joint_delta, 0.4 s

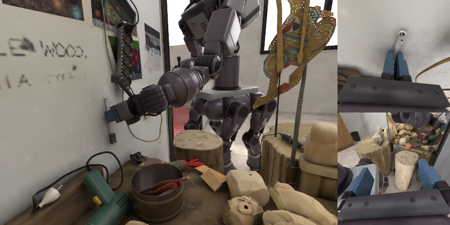R joints -11 34 -15 132 -72 51 -108, 298 -114 275, 16 99 -7, 98 -15 10, 94. L joints 62 22 42 51 68 -72 89, 836 381 189, 67 -66 -34, -70 -71 1, 6. Torso joints 91. Camera 868 974 342, -36 -89 -26, -92 39 -6

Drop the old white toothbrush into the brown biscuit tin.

L487502503519504489507494
